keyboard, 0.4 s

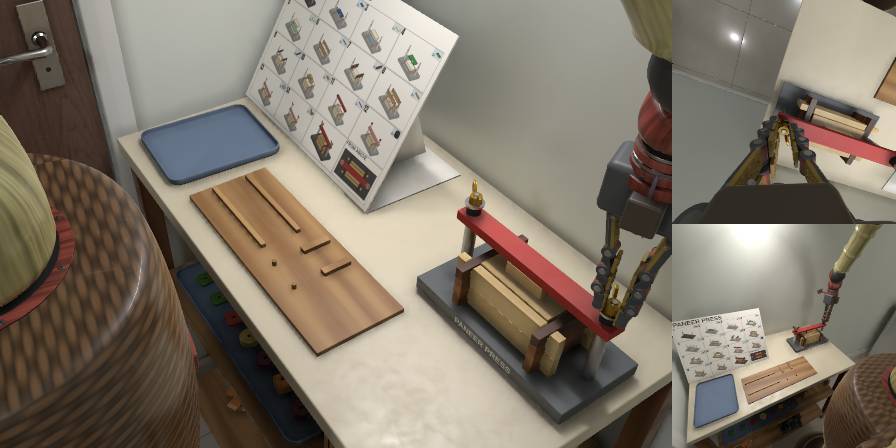R 305 571 536, 1 100 1, -82 0 57, 15. Camera 732, 0 66 75, 100 0 0

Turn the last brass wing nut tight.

> e9 x5
